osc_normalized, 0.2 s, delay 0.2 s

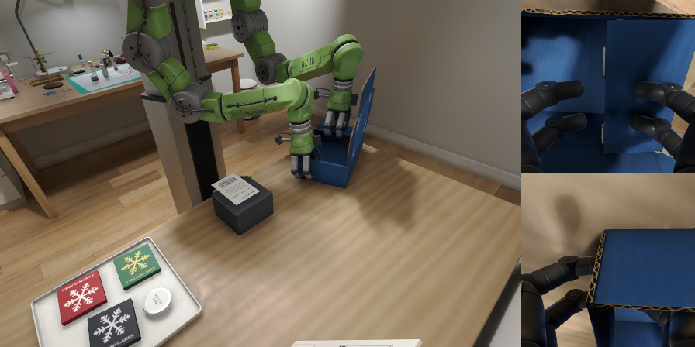R 444 -112 12, 21 -8 -97, 0 100 -8, 5, tips 18 -10 127, 18 11 128, -18 11 128, -18 -10 127. L 476 58 83, 0 -4 -100, -2 100 -4, 43, tips 19 30 131, 18 -29 131, -18 -29 131, -18 30 131. Base. Camera 666 -798 554, -40 70 -59, 89 46 -6

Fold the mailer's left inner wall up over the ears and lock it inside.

[-0.001, 0.006, 0.002, 0.000, 0.000, 0.000, 1.00, 0.000, 0.000, 0.000, 0.000, 0.000, 0.000, 0.000, 0.000, 0.000, 0.000, 0.000, 0.000, -0.014, 0.233, 0.139, 0.089, -0.002, 0.001, 0.37, 0.000, 0.000, 0.000, 0.000, 0.000, 0.000, 0.000, 0.000, 0.000, 0.000, 0.000, 0.000, 0.000, 0.000, 0.000]
